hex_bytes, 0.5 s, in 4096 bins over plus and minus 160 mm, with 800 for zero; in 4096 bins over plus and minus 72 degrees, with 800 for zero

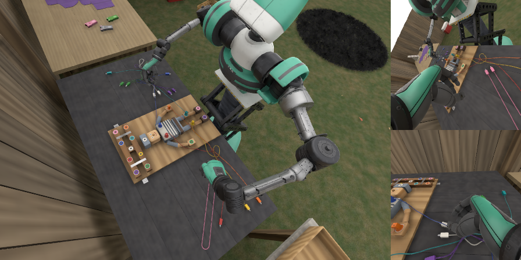R -151 870 750, 19 78 -60, -95 0 -30, 8, tips 21 30 124, 21 63 126, 5 45 116, -9 33 67, -20 34 60. L 136 706 176, -21 98 -1, 4 0 -100, 9, tips 21 -30 124, 21 -63 125, 5 -44 116, -9 -33 67, -20 -34 60. Base. Camera 928, 11 88 46, 99 -12 0

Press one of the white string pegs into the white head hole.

74D8048E9800800800E8F800800800800800800800800800800800800800800800800800800800800800E74800800800800800800800800800800800800800800800800800800
